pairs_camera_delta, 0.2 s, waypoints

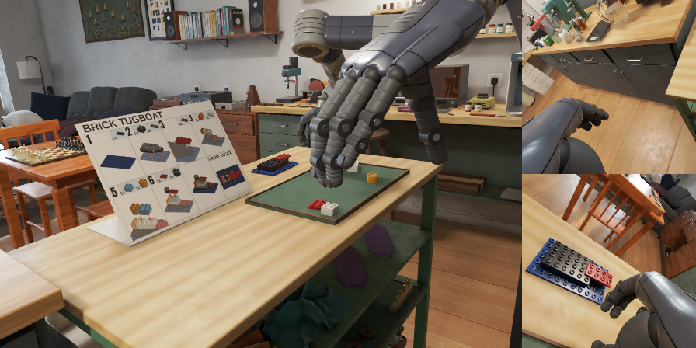R 171 -103 1379, 5 95 30, -69 -18 70, 35, tips 15 22 124, 23 72 125, 6 72 125, -10 40 66, -22 39 59. L 111 -13 374, 6 96 29, 96 -13 23, 96, tips 15 12 123, 21 -106 124, 4 -106 125, -13 -107 122, -28 -104 102. Base. Camera 396, -6 -96 -29

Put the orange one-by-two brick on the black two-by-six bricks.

R: position x=+32 y=+11 z=-17 rotation rx=-0.4 ry=+2.0 rz=+0.4 grip=+1 thumb thumb_x=+0 thumb_y=+0 thumb_z=+0 index index_x=+0 index_y=+0 index_z=+0 middle middle_x=+0 middle_y=+1 middle_z=+0 ring ring_x=+0 ring_y=+0 ring_z=+0 little little_x=+1 little_y=+0 little_z=+0 | L: position x=+0 y=-1 z=+0 rotation rx=+0.1 ry=+0.0 rz=+0.0
